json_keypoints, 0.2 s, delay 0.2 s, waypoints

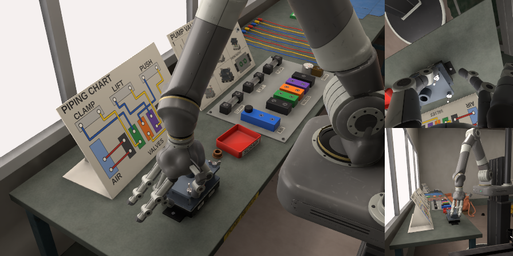R 394 146 893, 0 0 -100, 57 82 0, 48, tips 0 -37 176, 30 123 158, 0 33 178, -30 123 159. Camera 7 796 1671, 39 -70 -60, -88 -48 0
{"arm": {"points": [394.3, 146.0, 1012.5, 374.8, 118.1, 892.6, 413.6, 173.4, 892.5], "thumb": [0.0, -37.4, 176.1], "index": [30.3, 123.5, 158.2], "middle": [0.0, 33.5, 178.2], "ring": [-30.3, 122.7, 158.9]}}

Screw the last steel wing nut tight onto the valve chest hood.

{"arm": {"points": [433.2, 145.6, 1012.2, 413.8, 118.4, 892.2, 452.1, 172.8, 892.2], "thumb": [0.0, -35.0, 175.9], "index": [30.3, 122.6, 158.5], "middle": [0.0, 32.7, 178.1], "ring": [-30.3, 124.0, 158.0]}}
